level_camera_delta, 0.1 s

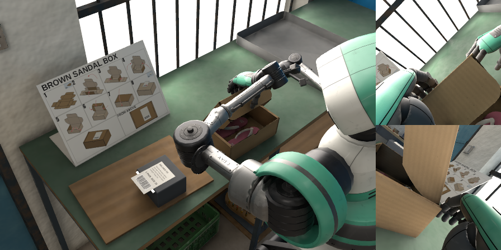R 250 996 1205, -50 85 -19, -79 -53 -30, 60, tips 15 9 124, 21 84 125, 4 84 126, -13 85 122, -27 87 109. L 201 857 1044, -8 99 11, 48 13 -87, 62, tips 15 -7 124, 21 -85 125, 4 -84 125, -13 -85 121, -28 -87 109. Base. Camera 1867, 0 69 73, 100 -1 0

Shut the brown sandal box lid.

R500500500500500500499t500501500m500500500r500500500 L503518494501498500498t499498500i500502500m500500500r500500500l500500500 B500500500
